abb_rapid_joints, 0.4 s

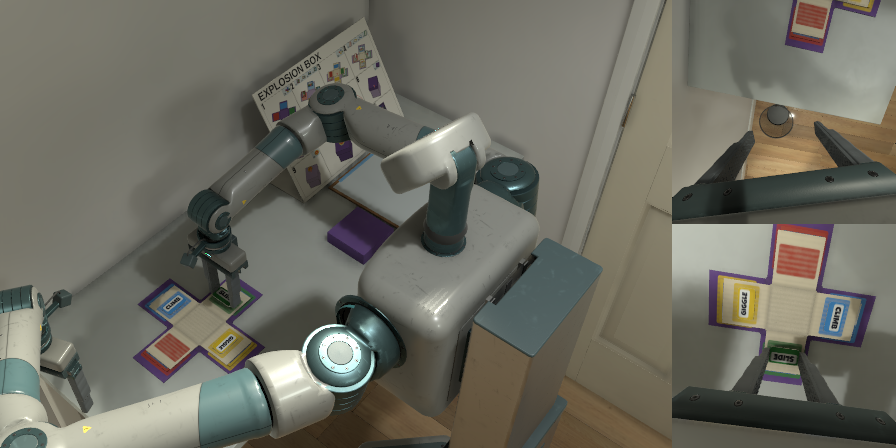R joints 83 9 -100 95 -98 80 -3, 544 57 31, 0 0 -100, 100 1 0, 53. L joints 103 68 -112 103 -88 79 -35, 555 467 120, 0 0 -100, -94 -35 0, 110. Torso joints 697. Base. Camera -356 746 1431, 44 -52 -73, -77 -64 0
T_ROB_R: MoveAbsJ [83.5,8.7,-100.1,95.0,-97.6,79.7,-2.9], vmax, fine, tool0;
T_ROB_R: g_MoveTo 52.7;
T_ROB_L: MoveAbsJ [102.8,67.5,-111.8,103.0,-87.5,79.4,-35.5], vmax, fine, tool0;
T_ROB_L: g_MoveTo 110.0;
Set_torso [696.7];
Set_base [0.0,0.0,0.0];

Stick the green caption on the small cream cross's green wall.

T_ROB_R: MoveAbsJ [82.5,8.6,-100.7,94.8,-98.8,78.8,-2.8], vmax, fine, tool0;
T_ROB_R: g_MoveTo 67.7;
Set_base [0.1,0.0,0.0];
